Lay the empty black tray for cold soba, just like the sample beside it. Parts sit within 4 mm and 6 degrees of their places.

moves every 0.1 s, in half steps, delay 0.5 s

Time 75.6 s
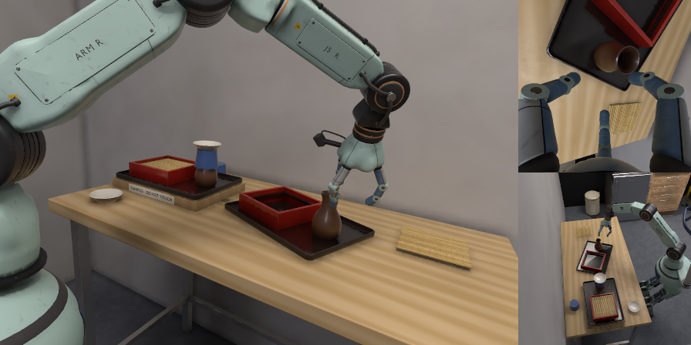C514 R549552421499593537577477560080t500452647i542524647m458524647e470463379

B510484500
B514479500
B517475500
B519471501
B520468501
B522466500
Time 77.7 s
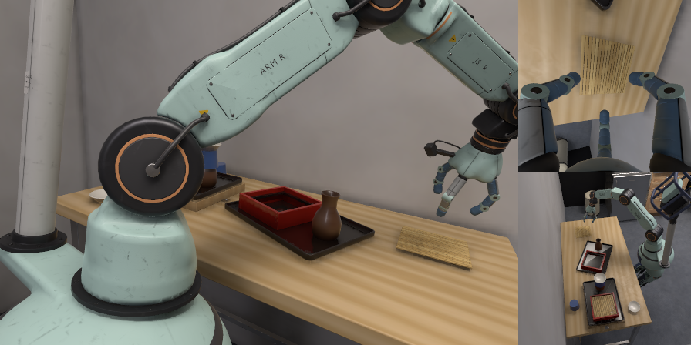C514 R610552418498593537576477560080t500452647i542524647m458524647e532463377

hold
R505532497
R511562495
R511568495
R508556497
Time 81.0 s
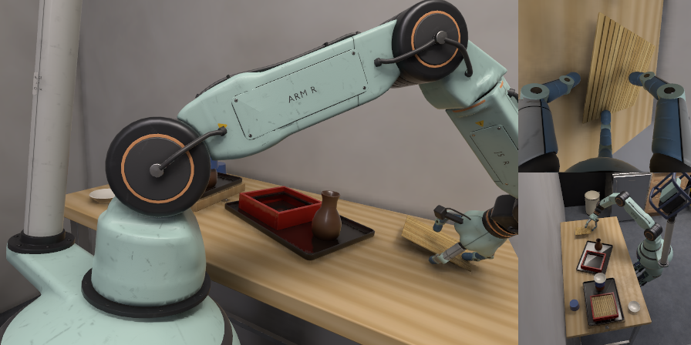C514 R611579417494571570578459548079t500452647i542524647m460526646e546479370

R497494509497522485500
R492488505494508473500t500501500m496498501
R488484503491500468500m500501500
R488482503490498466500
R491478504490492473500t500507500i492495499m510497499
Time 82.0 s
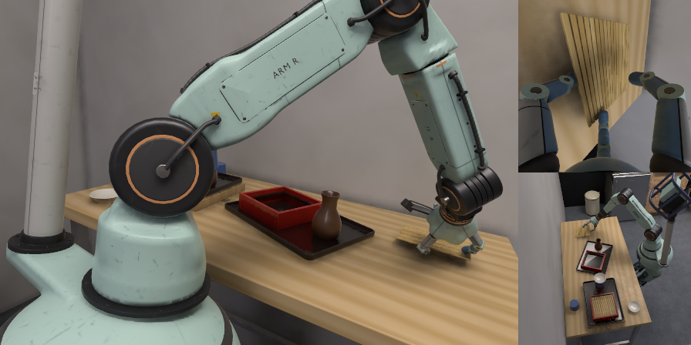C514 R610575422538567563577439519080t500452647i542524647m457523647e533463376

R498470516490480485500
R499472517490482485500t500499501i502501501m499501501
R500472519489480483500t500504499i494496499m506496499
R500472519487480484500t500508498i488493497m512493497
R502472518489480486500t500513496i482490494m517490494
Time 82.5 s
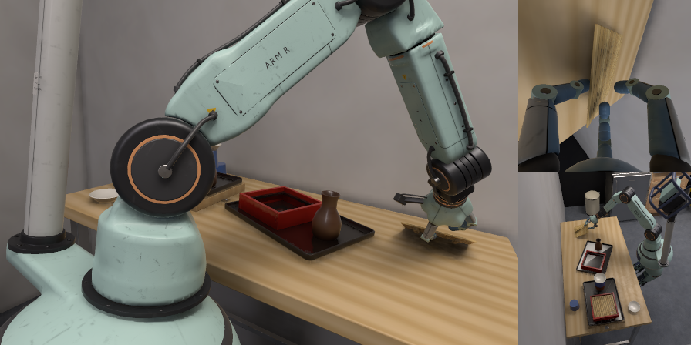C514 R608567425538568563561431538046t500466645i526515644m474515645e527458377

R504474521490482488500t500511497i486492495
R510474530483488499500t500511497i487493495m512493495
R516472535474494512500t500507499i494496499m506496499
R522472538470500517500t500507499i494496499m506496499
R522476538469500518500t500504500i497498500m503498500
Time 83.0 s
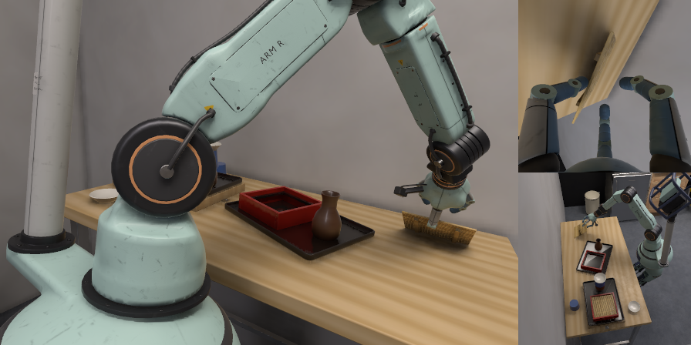C514 R608559430536569562542428556042t500468645i524514645m476514645e524455378

R523478540469500518500t500506499i494497498m506497498
R525480539468502516500t500504500i497498500m503498500
R526486540468502516500t500505499i495497499m505497499
R525490539470500517500t500503500i497499500m503499500
R518504529475500513500t500505498i494497497m507497497
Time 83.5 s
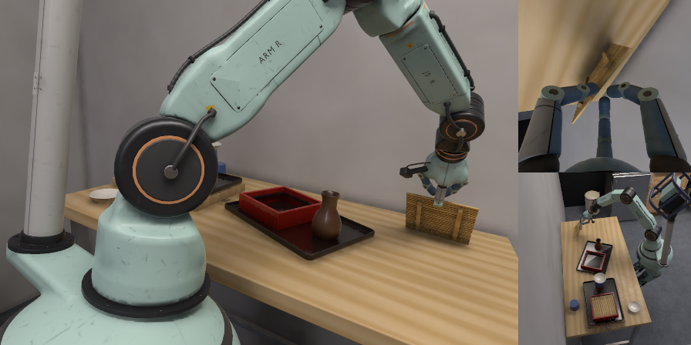C514 R612552439527583549541444572010t500482642i509505640m491505640e524457383

R510516515484502508500t500502500i497499499m503499499
R503516508t500502500
Rt500503500i496497499m504498499
Rt500505499i495496498m506497498
R500502500t500507498i493496497m508496497
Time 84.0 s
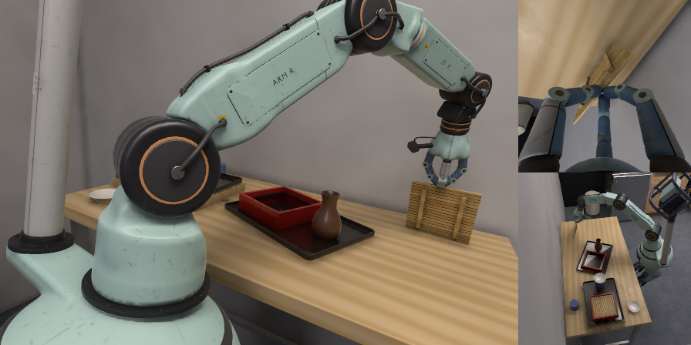C514 R618548448513597523547474584002t500487642i506503641m493503641e534476394

Rt500508497i492495495m509495495
Rt500509496i490494494m511495494
Rt500509496i490493494
Rm511494494
Rt500509496
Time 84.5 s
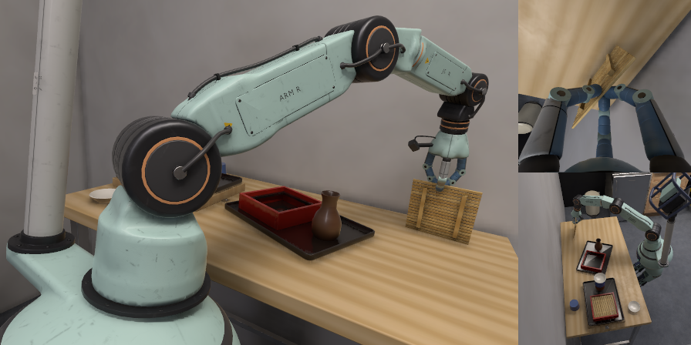C514 R618550449511598518549479585002t500487643i506504642m494503642e536479396

Rt500510495i489493493m511494493
R498500501
R484484505500504500500
R464464511500508500500m512494493
R435454518499512498500
R414458525501518497500
R406466527501520497500
R406472527501520497500m512493492
R404474528502520499500
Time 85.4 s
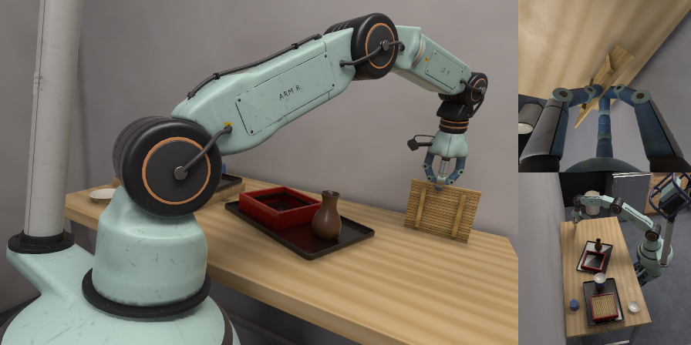C514 R616548450511598518550479584001t500488644i505504642m494503643e532475396

R403476527502520499500
R403478527502520499500
R401480528502520499500
R403484527502518499500
R401486528501518497500
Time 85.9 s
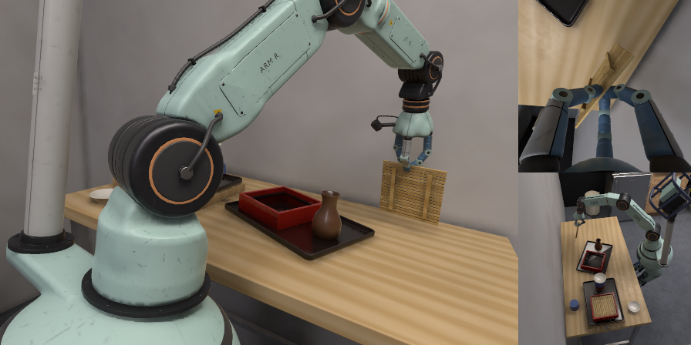C514 R593538457517597516563477574001t500488644i506504643m494503643e513455395

R401488528501520497500
R402490530502520499500
R402492530503520498500
R401494528503520498500
R401498528503520498500
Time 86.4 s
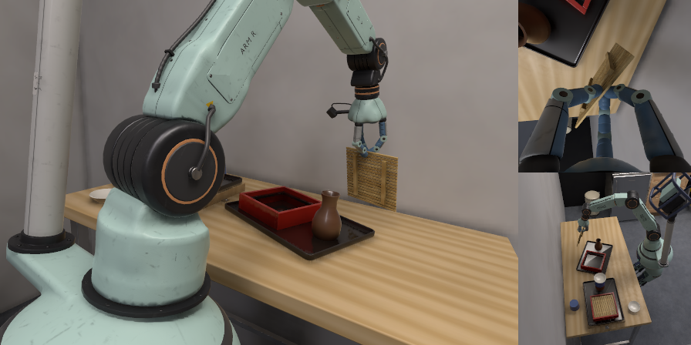C514 R566533464522596514575474561001t500488644i506504643m494503643e496445392

R404500528503518498500
R404506528504518500500
R407514526504518500500
R428518520503516498500
R450520515502510499500
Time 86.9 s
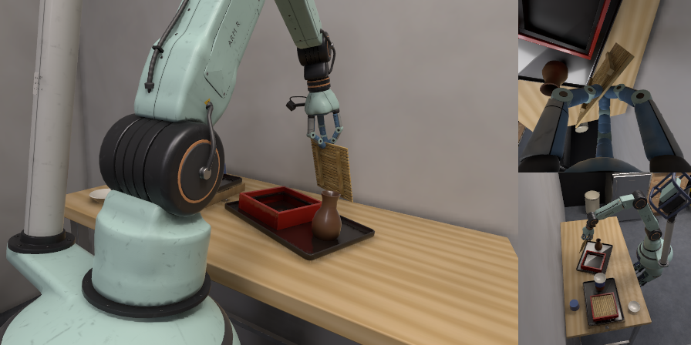C514 R539531472528595512584470545001t500488644i506504643m494503643e485441391

R474514507
R492504503501502502500
hold
hold
hold
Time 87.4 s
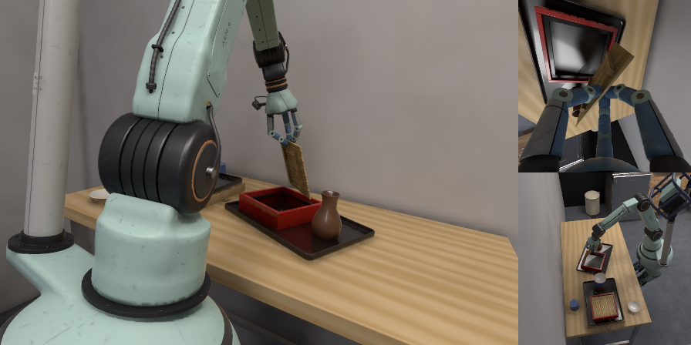C514 R516534479533594510589466530001t500488644i506504643m494503643e479441394

hold
hold
R503510498498494497500t500509496i490494494m510495494
R508520497496490493500t500508497i492495496m508495495
R511524498497488495500t500507497i493495496m507496496
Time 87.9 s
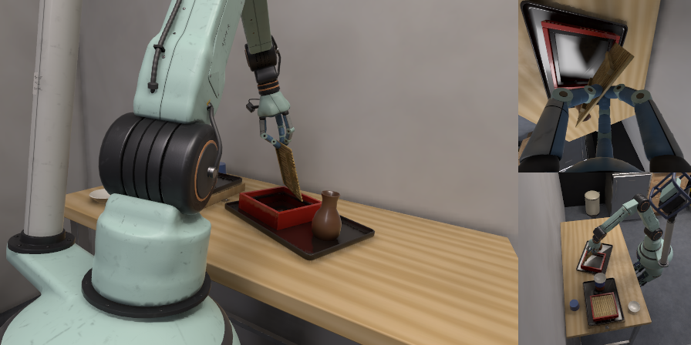C514 R514535480532594510590466528001t500488644i506504643m494503643e479441394

R512522500499486498500t500506497i493496496
R513514499500478500500i494496496m506497496
R515504497500470500500
R517500496502468499500
R517502496502470499500i494496497
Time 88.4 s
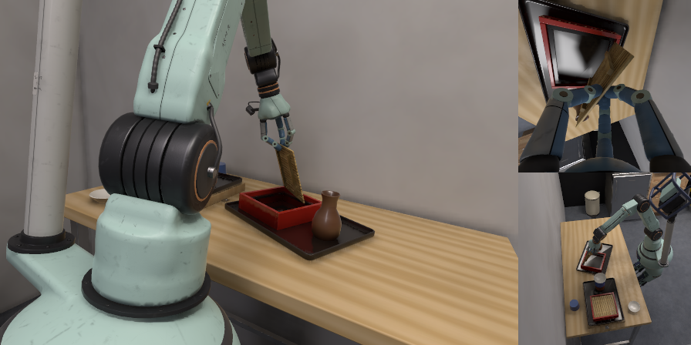C514 R516538479534593510587464533001t500488645i506504643m494503643e480442395

R517504501500476500500m506496497
R515510505500484500500t500504498i496497498m505497498
R504510500500492500500t500501499i498499499m502499499
R493510493t500498501i501500500m499500500
R486510490t500498500i502501499m498501499
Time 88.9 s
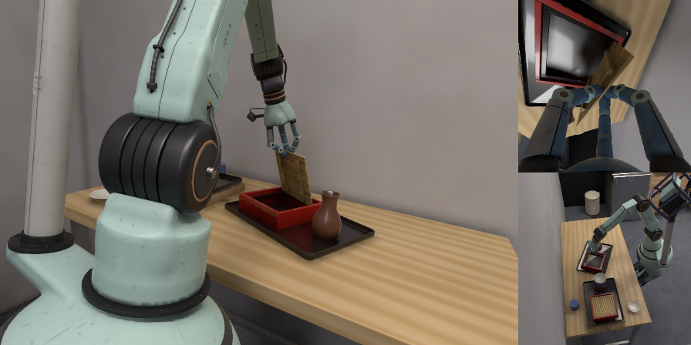C514 R520540479531593518577464553002t500488645i506504643m494504644e481440393

R486512490i500500499m500500499
R486514490t500498500i502501500m498501500
R484516489t500494501i507503501m493504501
R484518489t500492501i509505502m491505502
R486520490t500493501i510505502m491505502
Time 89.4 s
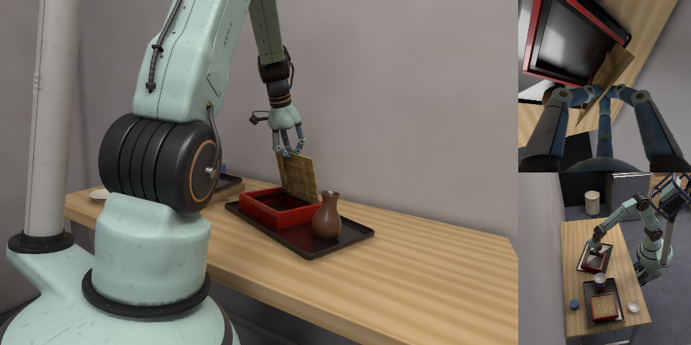C514 R521542478529593521571464561004t500487645i507505644m493504644e482440392

R486522490t500493501i509504502m492505502
R486522490t500493500i508504501m492505501
R486522490t500494501i506503501
R487524491t500494500i506504500m493504500
R487526491
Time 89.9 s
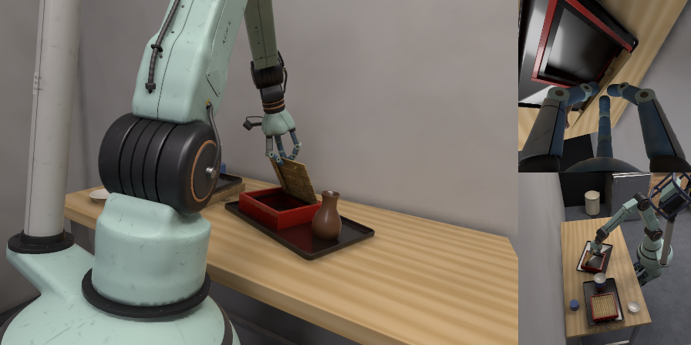C514 R517547476529593521571464561019t500479646i514509645m486508645e481440392

R487526491t500495500i506503500m494503500
R489526490
R491528494t500495500i505503500m495502500
R492530495m497502500
R492530495t500495500i505503500m496503500
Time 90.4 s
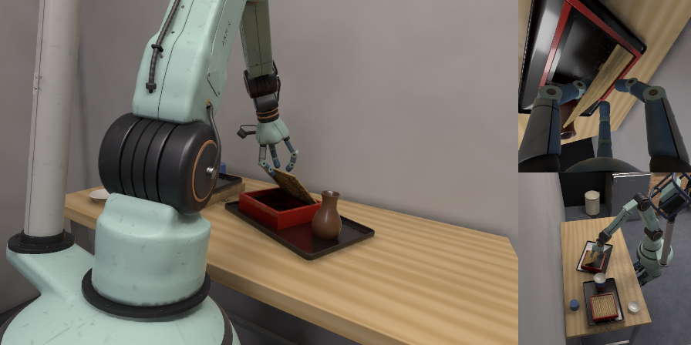C514 R513553473529593521571464561041t500470647i524514646m476514646e480440393

R494532494t500496500
R495532496t500495500m497502500
R495522496
R492512495
R491504494t500501500
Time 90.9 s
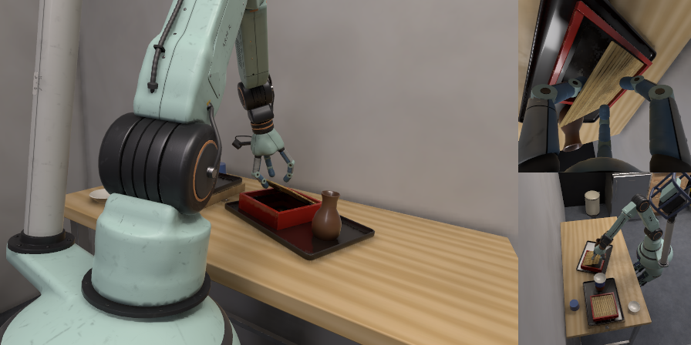C514 R510561471529593521571464561055t500463647i530518646m470517646e480442396

R489500490
R486498490t500502500
R485498488
R485496488
R485492488t500501500
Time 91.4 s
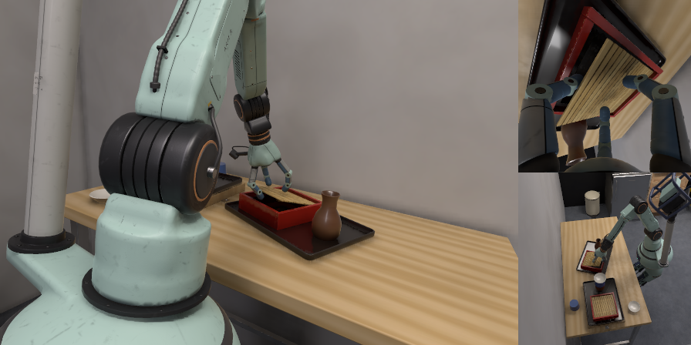C514 R509567470529593521571464561064t500457647i533519646m467520646e480443398

Rt500502500
R496498498
hold
hold
R505480516498502504500t500494500i506503500m494503500
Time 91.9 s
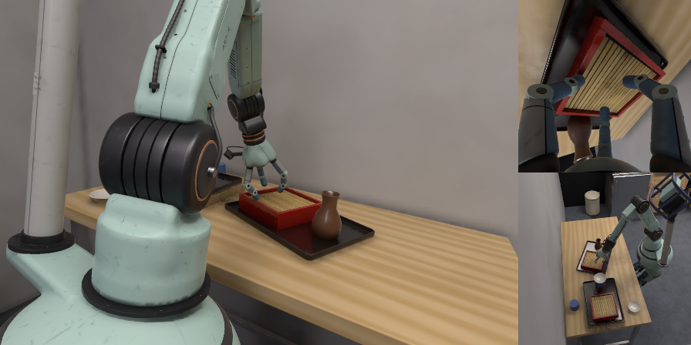C514 R505566467529593521571464561063t500459647i533519646m466520646e479442396

R514462536497506507500t500487500i511507500m489506500
R525468565496510512500t500488500
R536484589492512517500i507504500
R539494601491514520500
R538500604493514519500
R538504599492514517500
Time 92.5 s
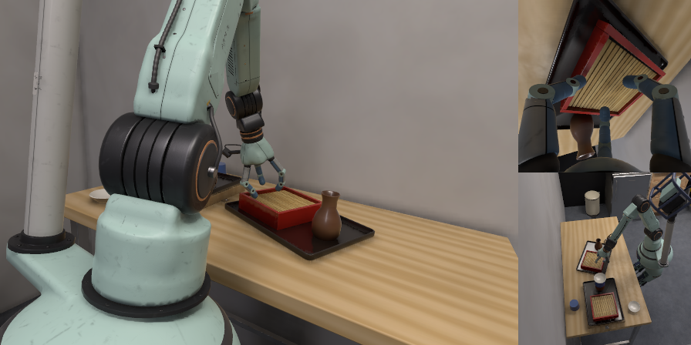C514 R505562469528594520572466560067t500458647i536520646m464521646e479441395

R539506601492516517500
R539510598493514514500
R536512593493512514500
R531514578493512512500
R525516560495510508500
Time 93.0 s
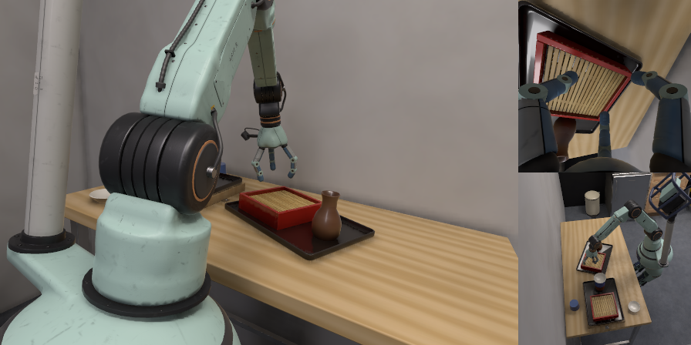C514 R514559493514598510583483553086t500448647i544526646m456526646e487457415

R513510535498506504500
R506504513
hold
hold
hold
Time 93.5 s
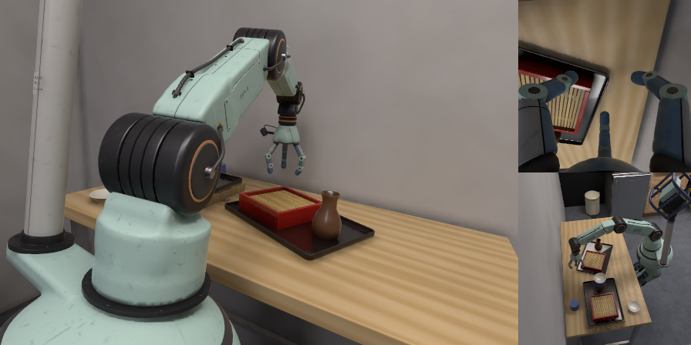C514 R522563516501600500591499542087t500448647i544526646m456526646e495490435

B500502500
B500505500
B500509500
B499513500
B499517500
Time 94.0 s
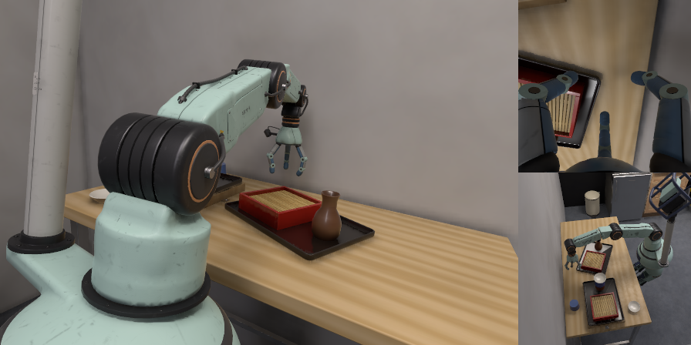C514 R523564518500600500591500541087t500448647i544526646m456526646e495495436

B500520500
B500523500
B499526500
B499529500
B499531500
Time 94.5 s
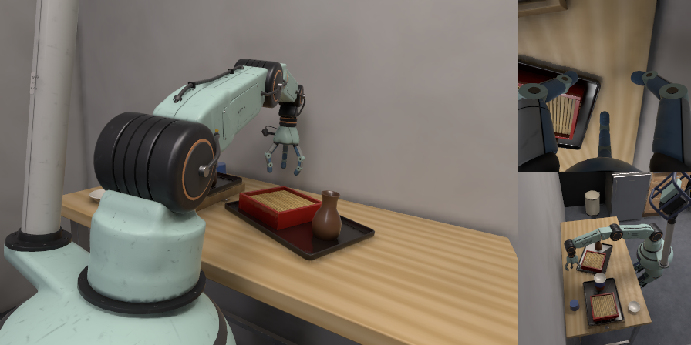C514 R520564521500600500591500541087t500448647i544526646m456526646e491495439

B499533500
B499535500
B500537499
B500538499
B499538500
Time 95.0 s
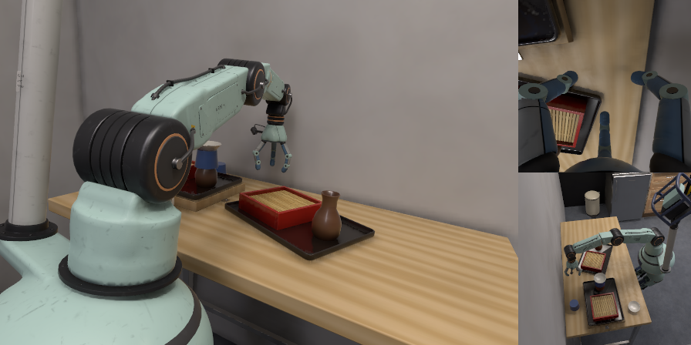C514 R508564529500600500591500541087t500448647i544526646m456526646e478495448

B499537500
B499538500
B499538500
B499537500
B499535500
